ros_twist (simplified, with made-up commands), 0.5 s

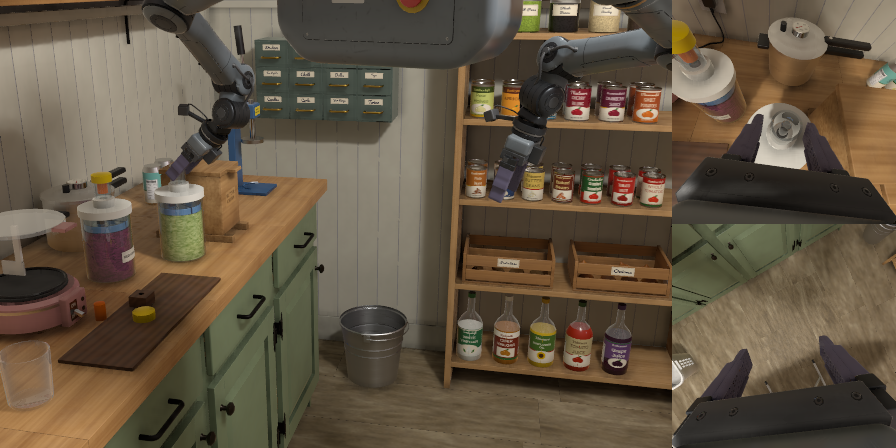R 466 -30 242, -2 29 -96, 100 0 -2, 94. L 324 736 223, -14 69 -71, 98 20 0, 56. Base. Camera -988 -455 657, 82 47 -31, 50 -87 -1

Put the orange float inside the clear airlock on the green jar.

right_twist: {linear: {x: 0.000, y: 0.000, z: 0.000}, angular: {x: 0.00, y: 0.00, z: 0.00}}
right_gripper: {position: 0.094}
left_twist: {linear: {x: -0.096, y: -0.075, z: 0.090}, angular: {x: -0.02, y: 0.00, z: 0.00}}
left_gripper: {position: 0.033}
cmd_vel: {linear: {x: 0.000, y: 0.000}, angular: {z: 0.000}}
